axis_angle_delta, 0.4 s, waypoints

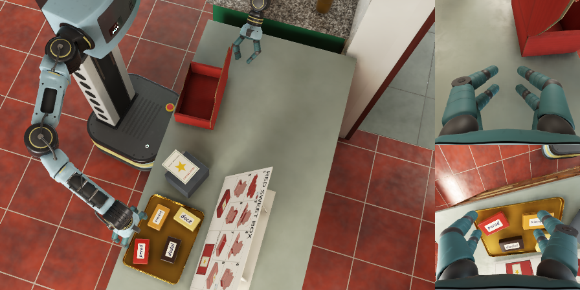R 444 -574 107, 0 0 -100, 6 100 0, 96, tips 19 -56 131, 19 56 131, -19 56 131, -19 -56 131. L 487 216 54, 8 -73 -68, -99 -11 0, 30, tips 18 23 131, 19 -23 131, -19 -23 131, -19 23 131. Base. Camera 834 -701 1685, -16 31 -94, 89 45 0

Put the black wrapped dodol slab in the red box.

right position: 0.0 0.3 0.2; rotation: -1.00 -0.04 -0.09 0.2; gripper: 9.6; thumb: 0.0 0.0 0.0; index: 0.0 0.0 0.0; middle: 0.0 0.1 0.1; ring: 0.0 0.0 0.0
left position: 0.0 0.3 -0.1; rotation: -1.00 -0.07 -0.03 0.2; gripper: 3.0; thumb: 0.0 0.0 0.0; index: 0.0 0.0 0.0; middle: 0.0 0.0 0.0; ring: 0.0 0.1 0.0
base: 0.2 -3.3 3.9
